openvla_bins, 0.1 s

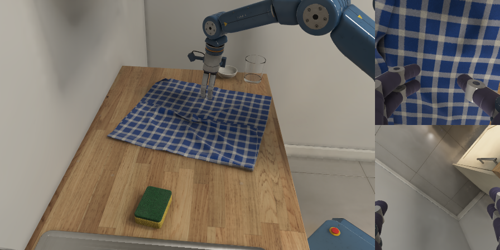R 526 -480 1365, -5 84 54, -79 30 -54, 126, tips 0 -75 146, 12 74 147, -12 74 147. L 75 -121 1135, -7 77 64, 25 -60 76, 47, tips 0 34 145, 12 -30 147, -12 -30 147. Camera 646, 2 -80 -60

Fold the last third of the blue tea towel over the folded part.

128 128 128 128 128 128 255 128 128 128 128 128 128 128 128 128 143 121 138 126 132 127 77 128 125 127 128 131 127 128 131 127
